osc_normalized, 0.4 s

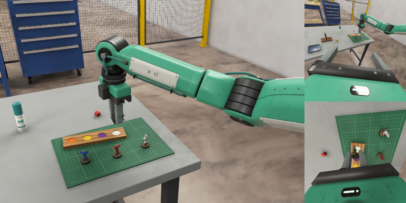R 624 -610 882, 1 -2 -100, -78 63 -2, 23. L 552 67 1108, 20 -93 -29, -98 -20 -3, 110. Camera 309 46 1309, 26 -85 -46, -95 -30 1

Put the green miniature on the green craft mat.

[-0.023, -0.025, 0.051, -0.182, -0.130, 0.399, 0.66, 0.000, 0.000, 0.000, 0.000, 0.000, 0.000, -1.00]
